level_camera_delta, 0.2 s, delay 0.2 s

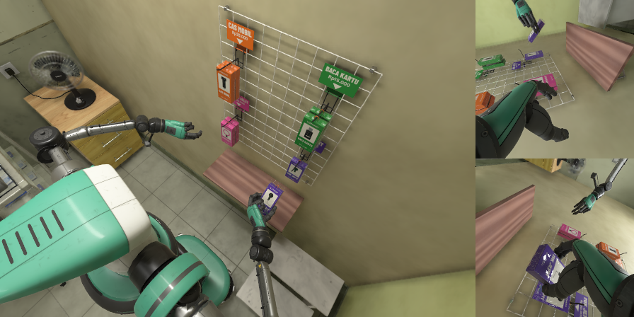R 122 897 346, 61 28 74, -76 -3 65, 59, tips 15 8 125, 24 82 125, 7 82 125, -11 42 56, -22 42 51. L -206 866 694, 54 50 67, -78 1 62, 76, tips 15 -1 125, 23 -92 126, 6 -92 126, -10 -40 66, -21 -39 59. Base. Camera 1131, 1 85 52, 100 -1 0

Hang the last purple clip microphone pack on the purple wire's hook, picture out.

R532440500522498481486t501512500i500494500m500494499r500500500l500500500 L500500500500500500501t500500500i500500500m500499500r500500499l500500500
